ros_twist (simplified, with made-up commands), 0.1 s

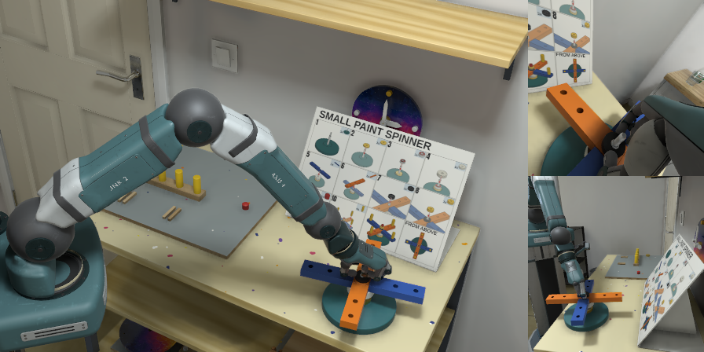R 700 1 91, 3 22 -97, 94 -33 -5, 16, tips 17 25 106, 17 68 108, 7 44 67. Camera 171 -995 1135, 23 78 -57, 96 -27 2

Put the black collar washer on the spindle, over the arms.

twist: {linear: {x: 0.000, y: 0.000, z: 0.000}, angular: {x: 0.00, y: 0.00, z: 0.00}}
gripper: {position: 0.013}
thumb: {thumb_x: 0.000, thumb_y: 0.000, thumb_z: 0.000}
index: {index_x: 0.000, index_y: 0.000, index_z: 0.000}
middle: {middle_x: 0.000, middle_y: 0.000, middle_z: 0.000}
